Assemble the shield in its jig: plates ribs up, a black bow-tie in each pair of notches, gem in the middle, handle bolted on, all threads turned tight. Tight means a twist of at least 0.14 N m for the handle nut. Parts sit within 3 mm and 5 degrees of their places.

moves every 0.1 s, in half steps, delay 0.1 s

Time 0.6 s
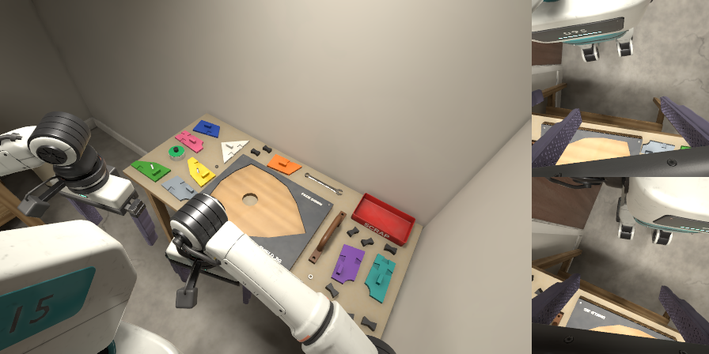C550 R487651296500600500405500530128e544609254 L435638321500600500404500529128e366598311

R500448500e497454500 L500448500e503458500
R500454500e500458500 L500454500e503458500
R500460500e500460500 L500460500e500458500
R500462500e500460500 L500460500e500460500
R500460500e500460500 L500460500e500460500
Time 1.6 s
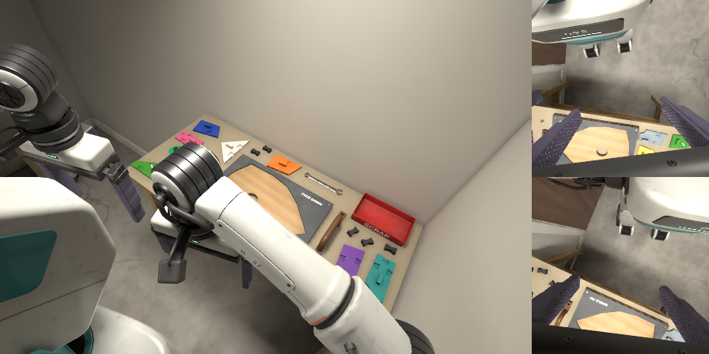C550 R487627296500600500405500530128e543587254 L435615321500600500404500529128e366576311

R500462500e502460501 L500462500e499460502
R500470500e504462501 L500470500e496460502
R500484500e504474501 L500484500e496472502
hold
hold
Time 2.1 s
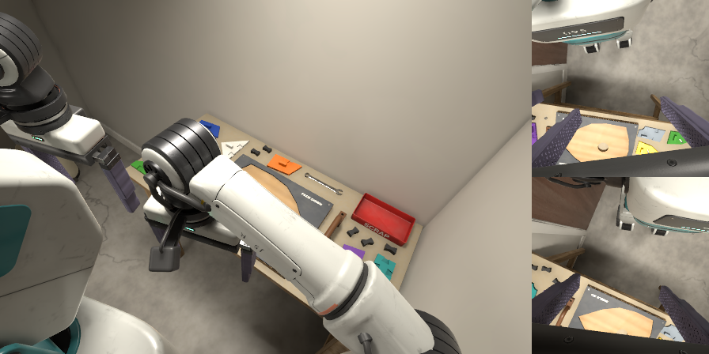C550 R487620296500600500405500530128e544577254 L435607321500600500404500529128e365565312

hold
L500498500
R500498500
B502500503
B510500512
B522500525
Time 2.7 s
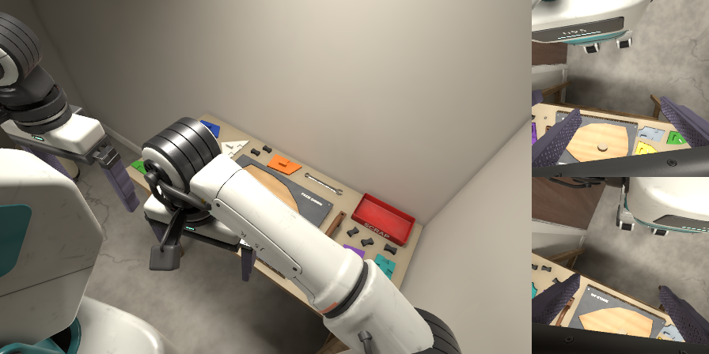C550 R487620297500600500404500529128e544577254 L435607321500600501404500529128e365566312

B535501539
B545502551
R498500506 B553503561
L496500502 B559504568
B563504573
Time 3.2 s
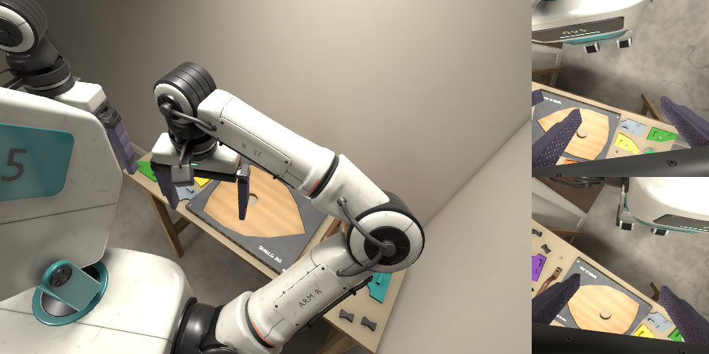C550 R481620328500600500401500512128e545577291 L426607343500600501401500511128e360566320

B565504574
B563504572
B559504568
B553504562
B545503552
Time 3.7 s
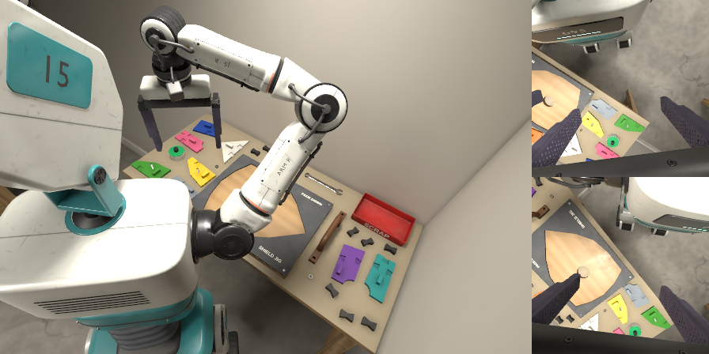C550 R462620373500600500401500485128e534577354 L405607372500600500401500484128e348566331

B534502540
L502498497 B523501527
B511500513
R504500495 L504498495 B503500500
B500500488
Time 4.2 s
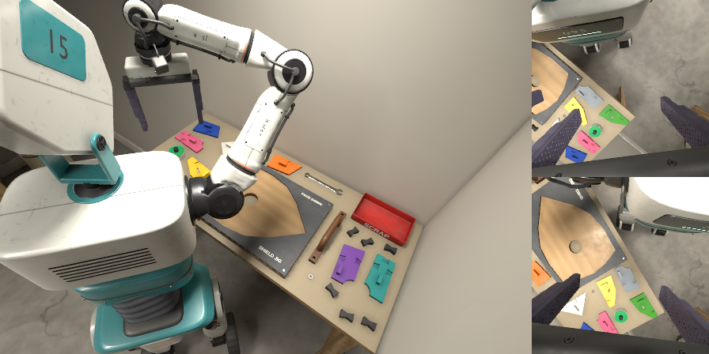C550 R451620389500600500404500474128e522577383 L394607382500600500404500473128e340566336

B501500477
L500500503 B502499467
B504499457
B505500449
R503500500 L503500500 B505500441
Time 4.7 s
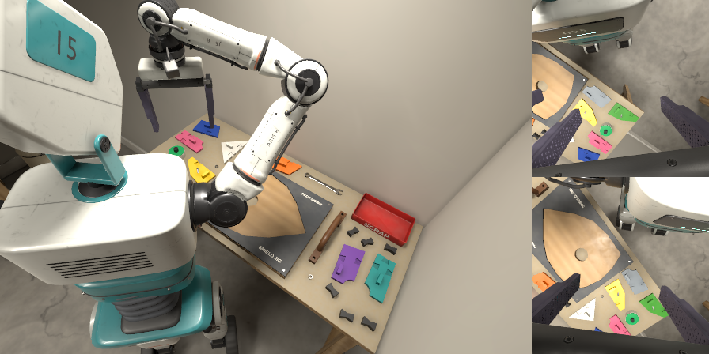C550 R460620387500600500401500485128e529577375 L403607386500600500401500485128e343566345

B505500434
B506500429
B507500425
B507499422
B506499421
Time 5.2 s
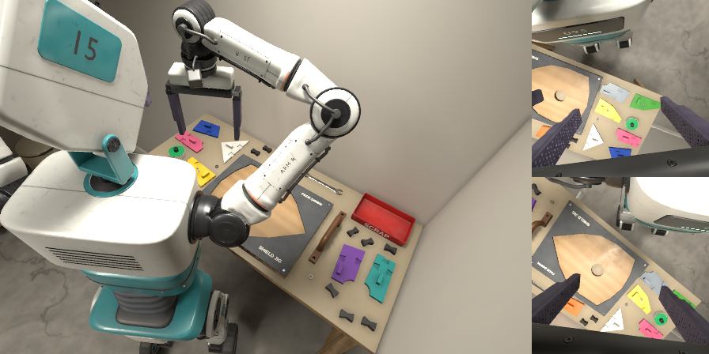C550 R477620380500600500401500512128e540577352 L422607394500600500401500511128e354565370

B506499421
L501500498 B506500423
B506500426
B505500431
B505500437
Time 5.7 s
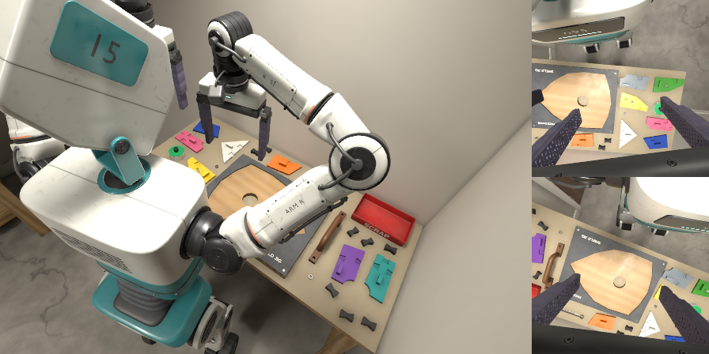C550 R494620367500600500408500540128e546577322 L445607397500600500408500539128e373565394

B505500444
B504499452
L499500502 B503499462
B502500472
L497500500 B501500482
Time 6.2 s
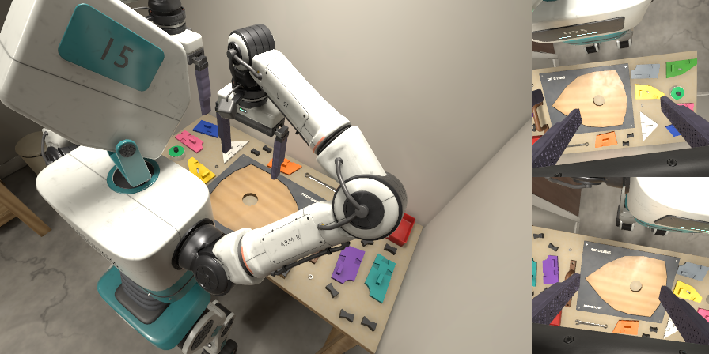C550 R503620357500600500417500556128e545577301 L460607395500600500417499555128e390565406

R498498503 B501500492
hold
hold
hold
hold
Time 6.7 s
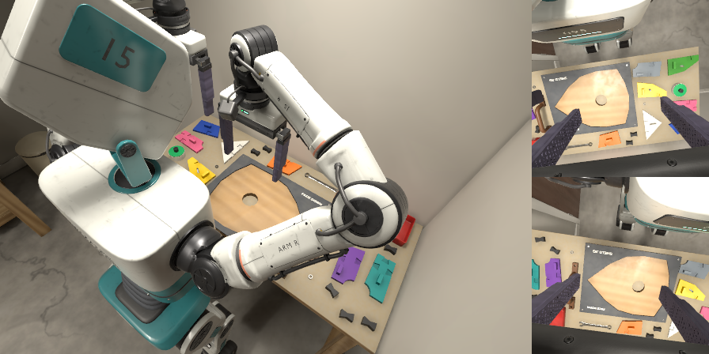C550 R503620356500600500418500558128e544577298 L462607395500600500418500557128e392566408

hold
R504500501500502500500
R513498502503506500500
R523496502504512498500
R533494502507518498500e499500474
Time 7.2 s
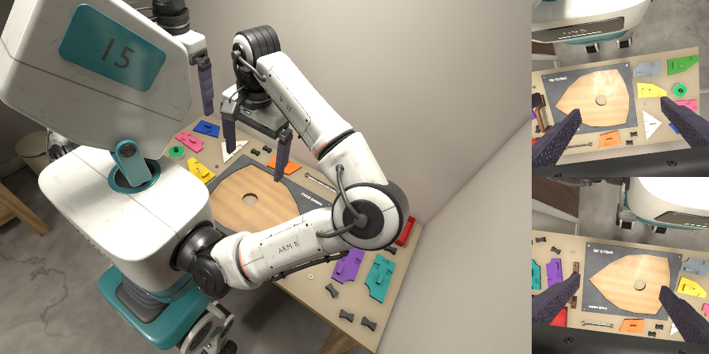C550 R505619356500600501420499560128e545577297 L462607395500600500418500557128e392566408

R543494502507522498500e498500466
R553492499510526497500e499504462
R562490497510530497500e500510457
R572490494511534498500e500512453
R580492490511538498500e501516448
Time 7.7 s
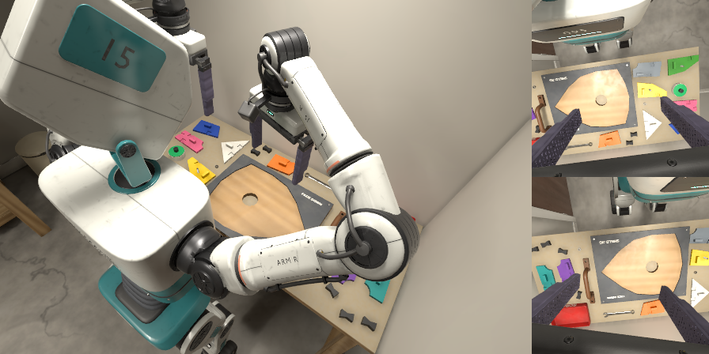C550 R519617356503600509437495578128e545579288 L462607395500600500418500557128e392566408

R589494481514542498500e502520444
R595496473513544500500e503526440
R600500467513546502500e503532440
R603508462515546504500e504540441
R602518457514548505500e505546444
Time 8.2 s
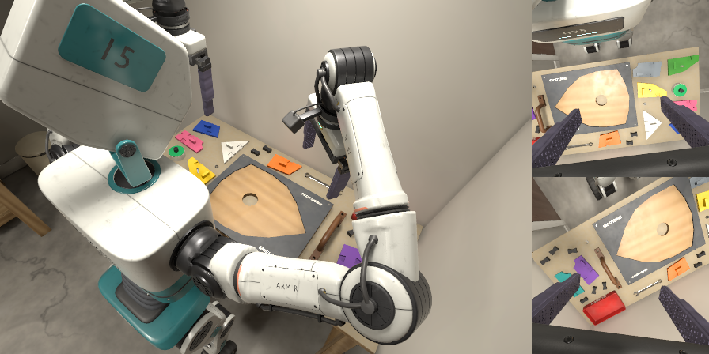C550 R544617350507598519473483595128e546585273 L462607395500600500418500557128e392565408

R600528450512548507500e505550446
R597538447510546510500e507556450
R593550449509544512500e510562457
R588562453508542513500e511566466
R577572460506540515500e515570476
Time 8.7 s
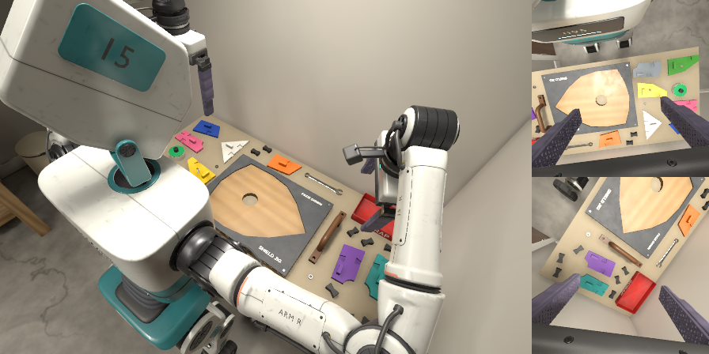C550 R571627336507596527517473595128e548600259 L462607395500600500418500557128e392565408

R567582467502536517500e516572482
R557592477500532517500e518570493
R546598489498528516500e519570502
R536598499496524515500
R526596512494518515500e521566518
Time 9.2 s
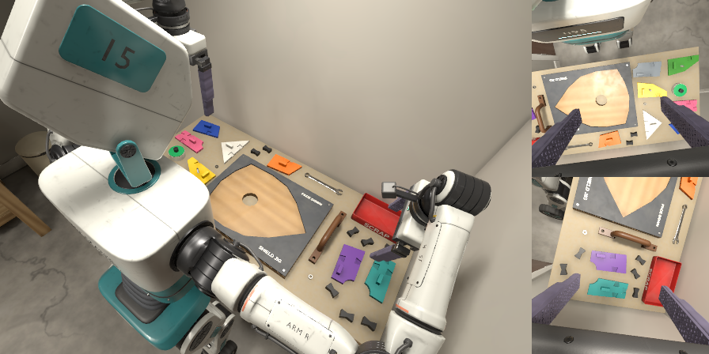C550 R586651330499596528549476584128e553621255 L462607395500600500418500557128e392566408

R516596522492514514500e521562528
R510594530490512510500e522554534 Le498500499
R505584536490508507500e523546540
R500572543489504504500e524538548
R496568545488502503500e521530548
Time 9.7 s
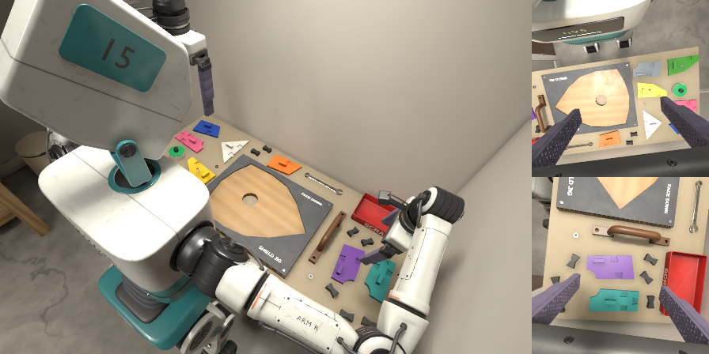C550 R590675338491598520560489579128e559636263 L462607395500600500418500557128e392565408

R495558546487500500500e518526549
R494550545490498497500e515522546
R493544542491498496500e514516545
R493536540489498494500e512508541
R494528538490498493500e512504544
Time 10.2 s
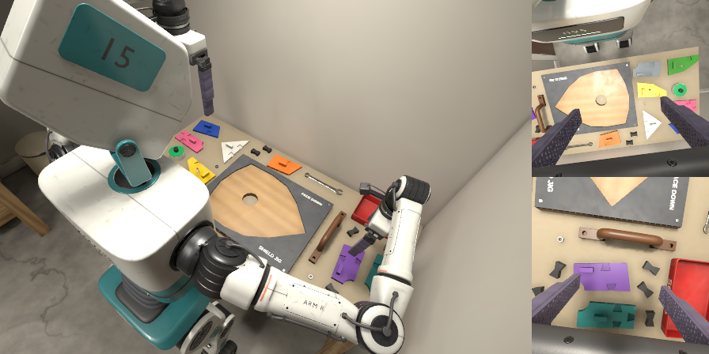C550 R588690350492599509559497580128e564643277 L462607395500600501418500557128e392565408

R496520532490496493500e508504536
R497516528493496492500e508498533
R498512523495498494500e505498526
R500510517496498495500e504498521
R500508513496498495500
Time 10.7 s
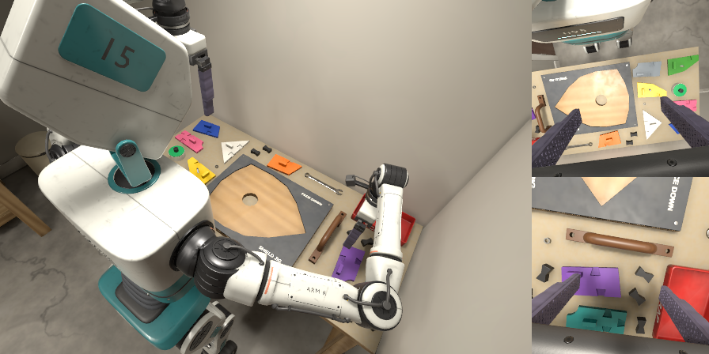C550 R587695358498600502557500582128e566644287 L462607395500600500418500557128e392565408

R500504507
R499500504
hold
hold
hold
R507504488500500500460 L491516508500492500500e491510518
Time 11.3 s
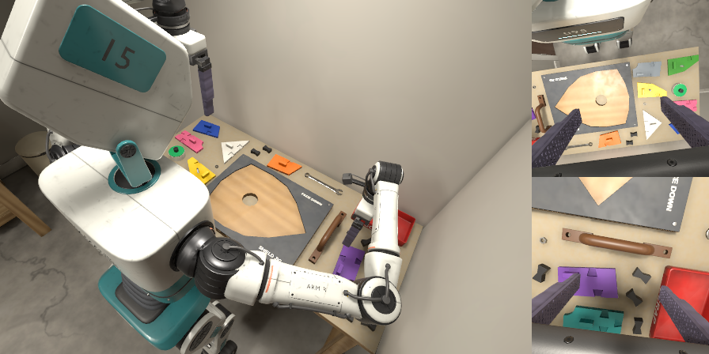C550 R587695359500600500557500582128e566644289 L462607395500600500418500557128e392566408

R516508472500500500460 L481534518500482500500e479520534
R531514448500500500460 L466560532500470500500
R544522428 L453582542500458500500
R552526414500500500460 L447596548500450500500e434546548
R554526411500500500460 L446598549500450500500
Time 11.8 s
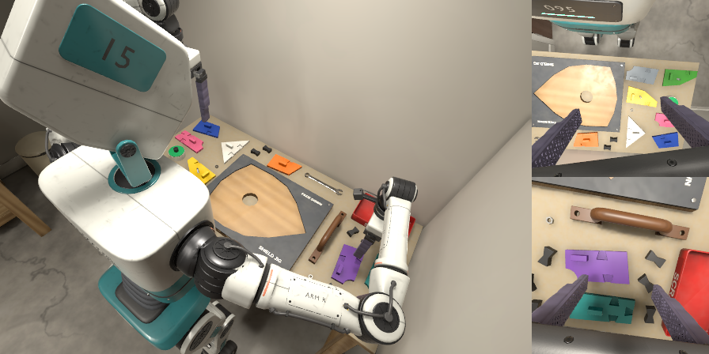C550 R595699347500600500557500582093e565643280 L453622403500600501406500534128e383571415

R551528416500500500460 L446600552499450502500
R546530425 L446598552500448500500
R532528447 L446598552500448500500
R517522470 L444598551500450500500
R507514490 L444600551500450500500e440572523
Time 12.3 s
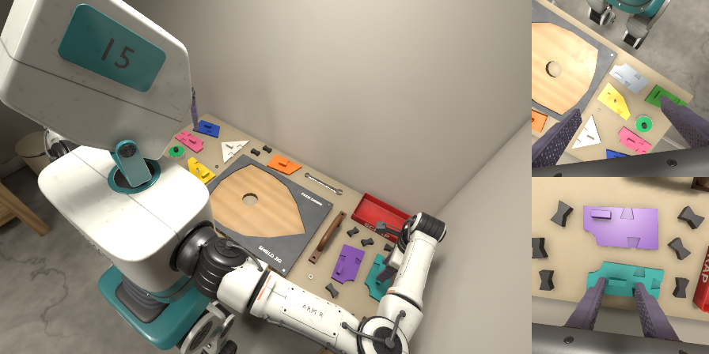C550 R607707328500600501557500583048e561639268 L438649417500600500401500486128e365585425

L446600552500450500500
R500500500 L446598552502450501500e445584514
L444598551502450501500e445588507
L446596549502450501500e447590501
L450588547502454501500e456582495
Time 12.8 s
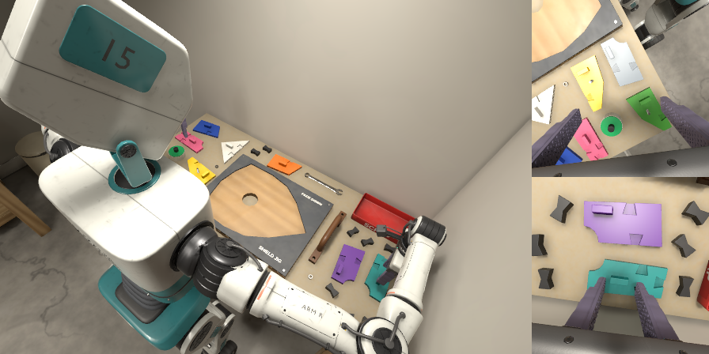C550 R607708327500600500557500582048e561639268 L424677431501600500419500442128e349607429

L461568536502466501500e467560490
L475544524500478500500e480534490
L489520512500488500500e489516494
hold
hold
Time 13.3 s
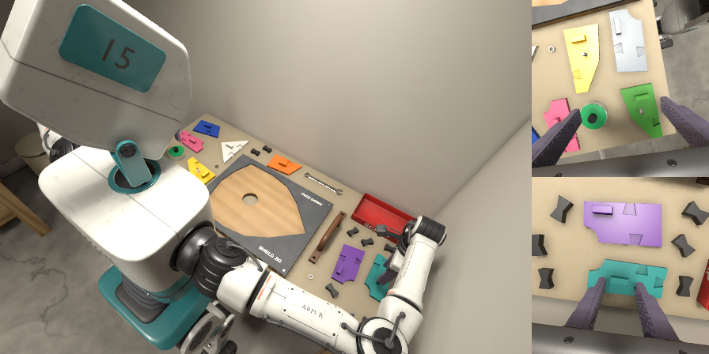C550 R607708327500600500557500582048e561639268 L416690437500600499435500424128e341622427

hold
L500500500
R500504500
R501522498 L500500500
R500542497
R500548497499500502500
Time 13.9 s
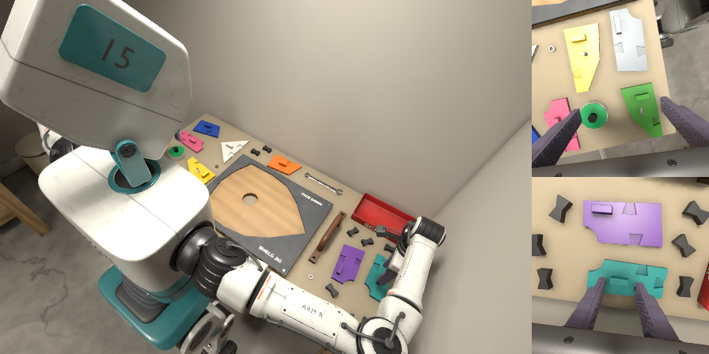C550 R607710327500600500557500582048e561639268 L416690438500600500435500424128e341622427

R500542497
R500524500
R500508500
hold
R501500498498500499460
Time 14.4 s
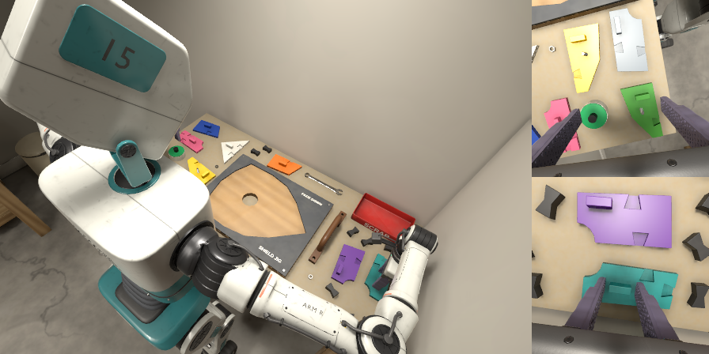C550 R607718326499600500556500583048e561641268 L416690438500600500435500424128e341622427

R501500498498500499460
R500500500500500500460
R499500502500500500460
R500500500500500500490
R500500500500500500490
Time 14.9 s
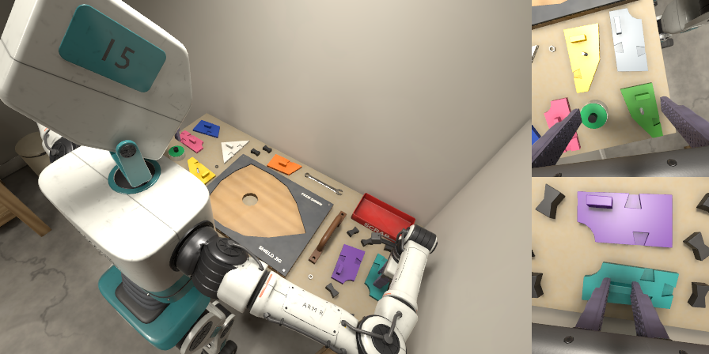C550 R607718326500600499557501582033e561641269 L416690438500600500435500424128e341622427

R500500500500500500490
hold
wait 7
R500480500
R500454500
R492420504500504500500
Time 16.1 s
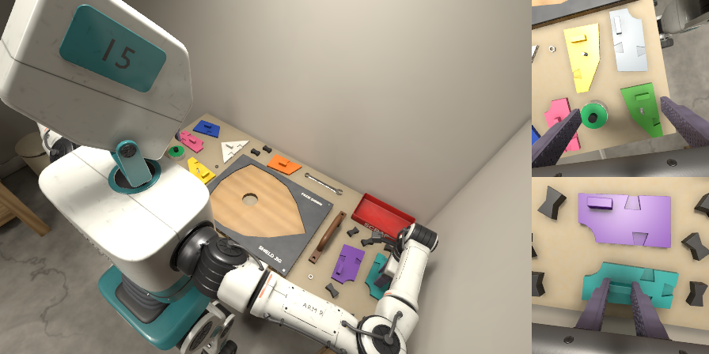C550 R607716326500600499556501583033e561641268 L416690438500600500435500424128e341622427

R479400512500510500500
R450410530500522500500
R420438547500536500500
R400470560499546502500
R392490564500550503500
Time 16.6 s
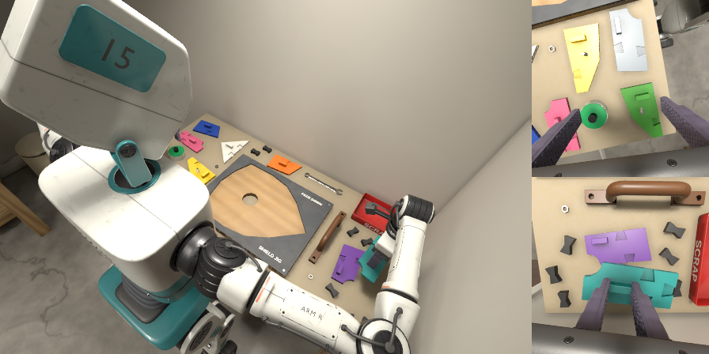C550 R594695334501600499572500569033e561638267 L416690437500600500435500424128e341622427

R390500567500550503500e511510526
R388502566500552503500
R387502568500552503500
R390502567500552500500
R391500566500552500500
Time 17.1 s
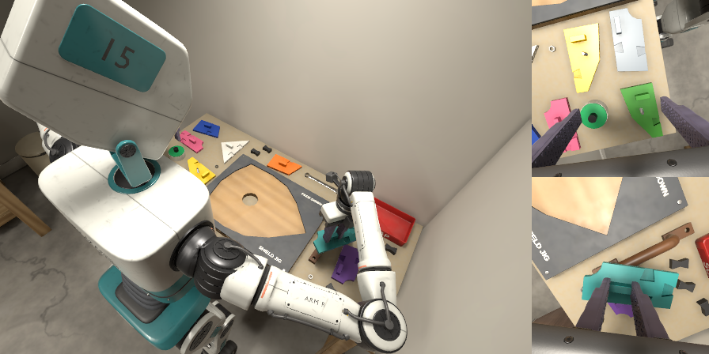C550 R564695352500600499596500528033e564641277 L416690438500600500435500424128e341621427

R391500566502552501500
R388500566500552503500e508512596
R388500566500552503500e507484598
R391500566502552501500e498476606
R391502566502550501500e490484607
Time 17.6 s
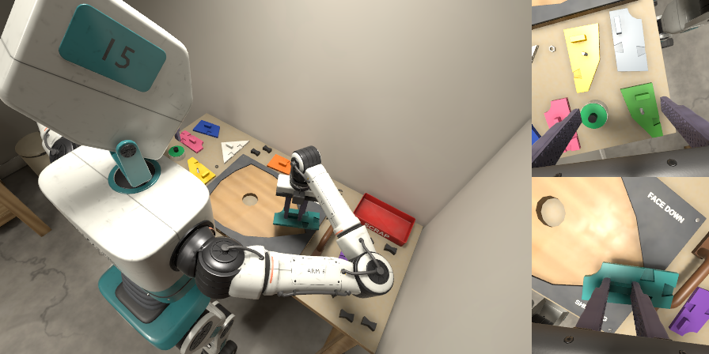C550 R534695370500600499598500480033e567645302 L416690438500600500435500424128e341621427

R396510562502548501500e477496610
R405522557500546500500
R430546543502534501500
R455564526502522501500
R480562510
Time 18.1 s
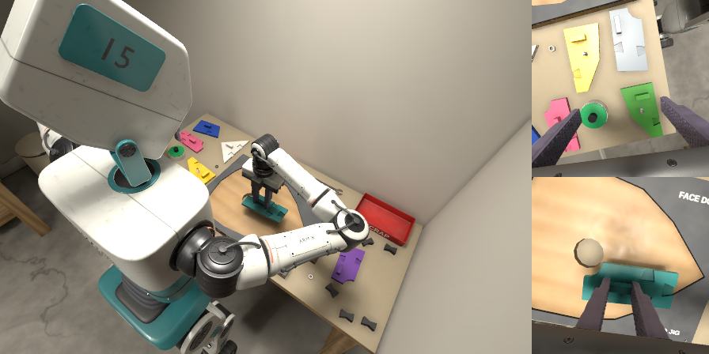C550 R510702384500600499584500445033e561646329 L416690438500600500435500424128e341621427

R495548504502504501500
R500526500
hold
hold
R501500498
R500504497499500502500
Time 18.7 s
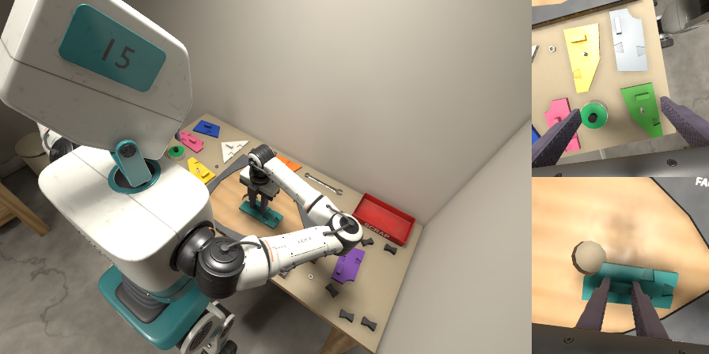C550 R508711385499600500582501443033e559652330 L416690438500600500435500424128e341622427

R500510497
R500512500
R500514500
R498516499
hold
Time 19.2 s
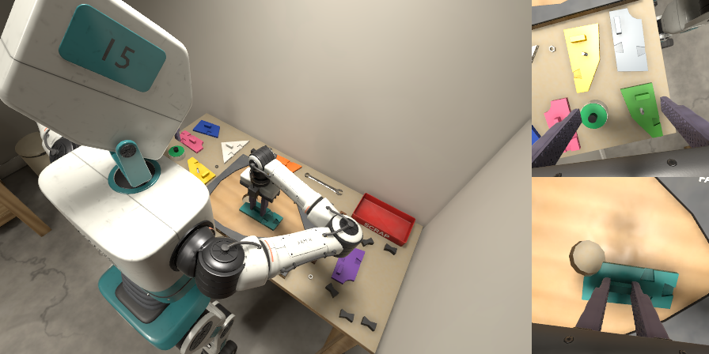C550 R509713385498600500582501443033e559653329 L416690438500600500435500424128e341622427

R500504500
hold
hold
R500504500500500500511
hold
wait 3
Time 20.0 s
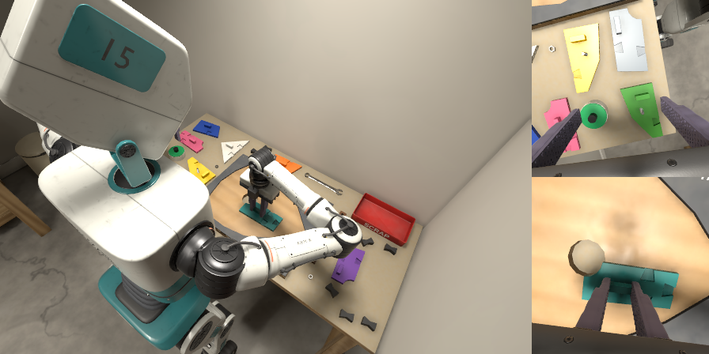C550 R508714384499600500582501443034e559653329 L416690437500600500435500424128e341622427

hold
R499490502 L504502511500500500460
R499470502 L512506527500496500460
R504438498 L525512554500492500460
R510404490 L538518583500488500500
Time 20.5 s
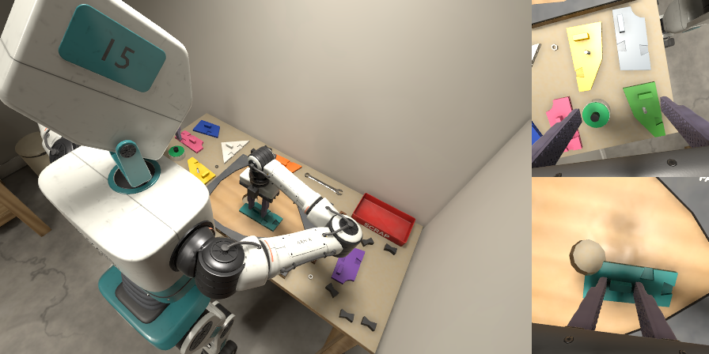C550 R508711385499600500582501442044e559652329 L417690440500600500436500423127e343621428

R530400470e523428472 L547524605502486501460
R557424440500498500500e534432428 L549526614503486500460
R578456416e535462386 L551526616503486500460e581488538
R585482403497498500500e526486365 L552524614501484498480e588494536
R589496401497496500500 L553524617503484500500e595502533
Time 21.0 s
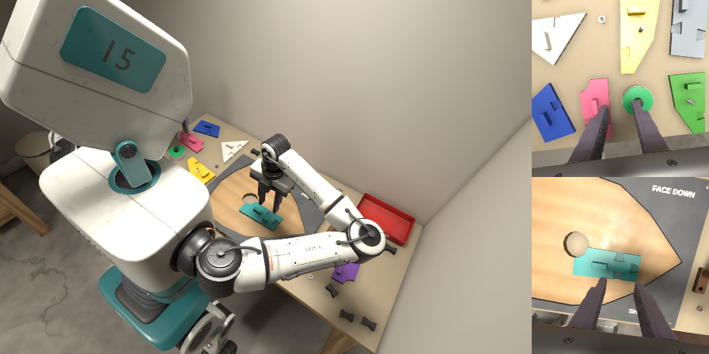C550 R519691373499600501582501443044e566639315 L429697467499600499446499416030e361616438

R589502401 L550526617503484500500e600520530
R585502406498498499500 L549524609503486500500e605526523
R576502415498498499500 L542524594504488498500e597534517
R571500421498498499500 L535522584504490498500e593538509
R577500417498496499500 L527526565503492500500e583536499
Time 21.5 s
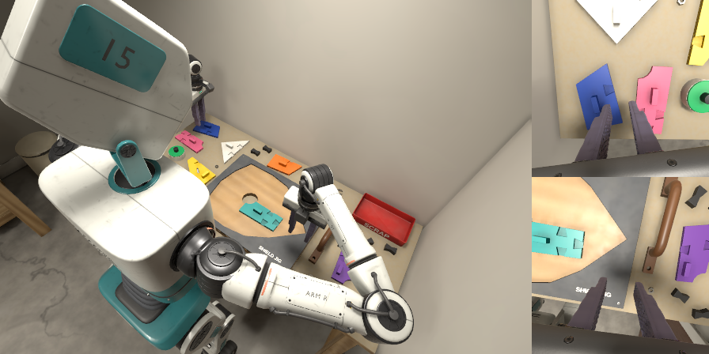C550 R542690348499600500584501445044e564635276 L442703496500600499458499409029e389621446

R585500409 L519526542503494500500
R590500403498498499500 L509516522
R589500401498496499500 L501506508
R586500405
R583500409500498497500
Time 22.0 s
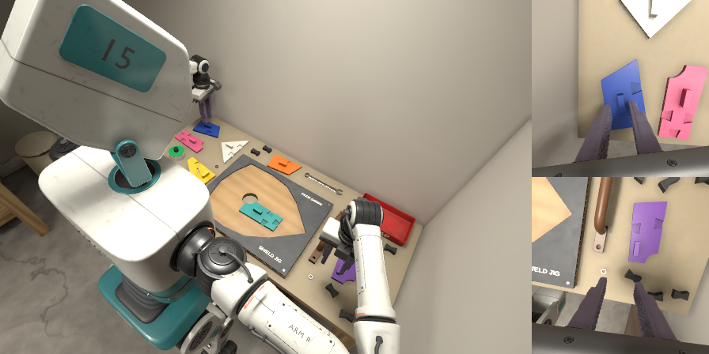C550 R565690323499600500585501448044e550630250 L447708506500600500462500408029e403628446

R565500429500498497500
R543500452
R522500477498498499500
R508500493
hold
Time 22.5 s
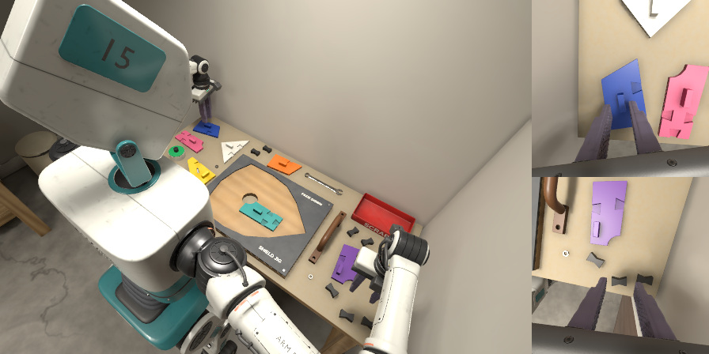C550 R580690306499600500586501449044e542627242 L446708506500600500462500408029e403628446

hold
hold
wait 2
R500500503
hold
R500500500
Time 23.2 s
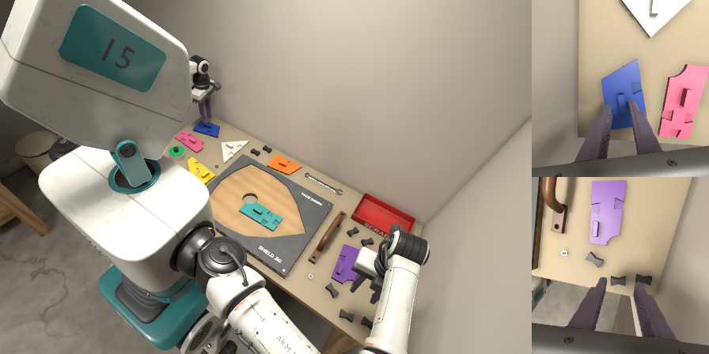C550 R580690307500600500586500449044e542627242 L446708506500600500462500408029e403628446

hold
L500502500
L501520498
L501540496500498500500
L500546497
L500542500
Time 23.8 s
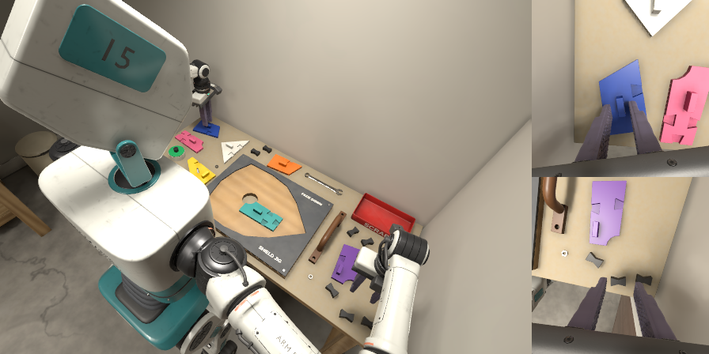C550 R580690307500600500586500449044e542627242 L446714505500600500463500407029e403630446

L500526500
L500510500
hold
L500500500500500500472
hold
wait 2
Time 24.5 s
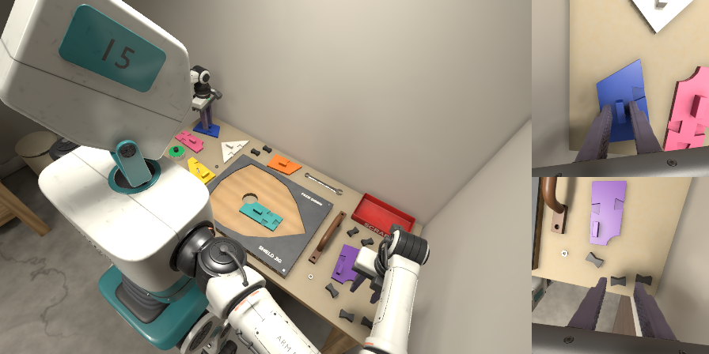C550 R580690307500600500586500449044e542627242 L446719505500600500463500407029e404634446

hold
hold
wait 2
L500478500
L502456494500506500500
L507438468500528500500
